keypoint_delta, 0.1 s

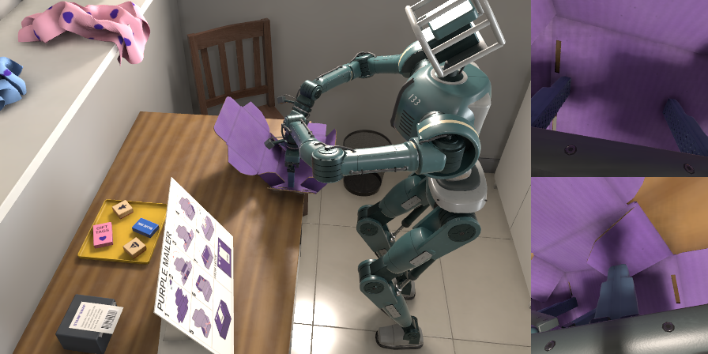R 43 1144 1419, -46 75 -47, 15 59 79, 0. L 72 1175 1293, -1 100 0, 18 0 98, 104. Base. Camera 2009, -1 68 73, 100 2 0

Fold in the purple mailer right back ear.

R487476547523499482523501481 L501516499502499501502501501 B500500500
